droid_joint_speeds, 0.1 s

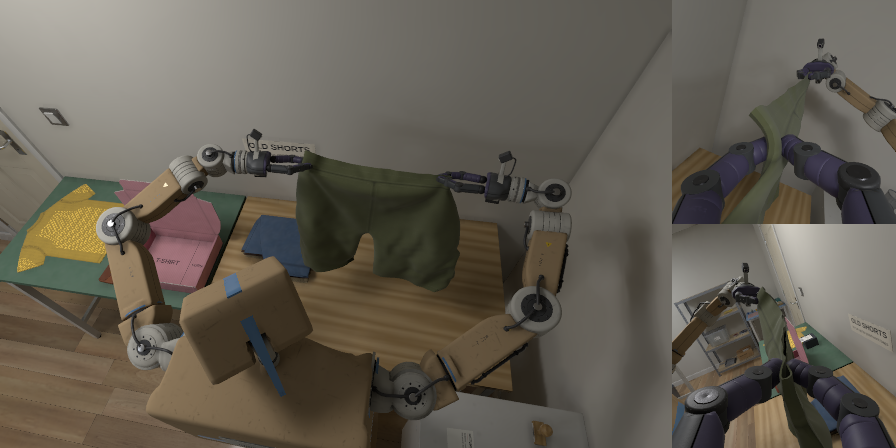R joints 117 56 -107 53 20 85 -124, 491 -318 1468, 18 98 -9, 90 -20 -38, 0, tips 0 -6 147, 0 8 148. L joints 115 37 -94 84 -7 37 -139, 491 26 1469, 16 -98 -10, -91 -18 38, 0, tips 0 4 147, 0 -11 147. Torso joints 615. Base. Camera -172 -202 2144, 58 14 -80, 18 -98 -5

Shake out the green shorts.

[0.86, 0.86, -1.67, 1.56, 0.32, -0.64, -0.57, 1.00, 0.000, 0.000, 0.000, 0.000, 0.000, 0.000, -0.32, 0.61, -0.26, 1.43, 0.25, -0.87, -0.38, 1.00, 0.000, 0.000, 0.000, 0.000, 0.000, 0.000, -0.001, 0.000, 0.000, 0.00]
